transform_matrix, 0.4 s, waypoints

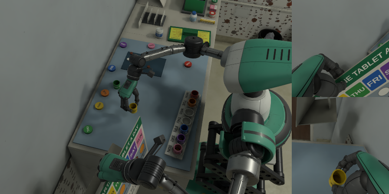R 559 29 105, -27 15 -95, 50 87 0, 31, tips 15 25 124, 24 71 125, 6 70 125, -10 43 56, -22 41 51. L 495 461 364, 14 -3 -99, -97 20 -14, 0, tips 15 -39 124, 23 -54 125, 6 -53 125, -10 -43 56, -22 -42 51. Base. Camera 335 755 1172, 13 -59 -79, -97 -25 2
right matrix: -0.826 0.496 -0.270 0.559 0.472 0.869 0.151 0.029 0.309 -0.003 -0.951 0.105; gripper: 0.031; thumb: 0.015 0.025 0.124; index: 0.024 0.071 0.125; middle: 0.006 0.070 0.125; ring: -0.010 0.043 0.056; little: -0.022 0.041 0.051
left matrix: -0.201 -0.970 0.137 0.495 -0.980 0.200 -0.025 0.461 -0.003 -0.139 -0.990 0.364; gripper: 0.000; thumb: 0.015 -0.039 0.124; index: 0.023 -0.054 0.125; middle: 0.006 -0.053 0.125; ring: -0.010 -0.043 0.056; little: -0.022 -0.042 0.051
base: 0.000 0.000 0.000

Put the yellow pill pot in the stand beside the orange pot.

right matrix: -0.932 0.191 -0.306 0.508 0.181 0.981 0.062 0.012 0.313 0.002 -0.950 0.105; gripper: 0.016; thumb: 0.016 0.038 0.121; index: 0.023 0.064 0.124; middle: 0.006 0.063 0.123; little: -0.021 0.041 0.051
left matrix: -0.201 -0.970 0.138 0.494 -0.980 0.200 -0.024 0.461 -0.004 -0.141 -0.990 0.366; thumb: 0.016 -0.052 0.119; index: 0.022 -0.048 0.123; middle: 0.005 -0.047 0.122; ring: -0.010 -0.042 0.056; little: -0.021 -0.042 0.051
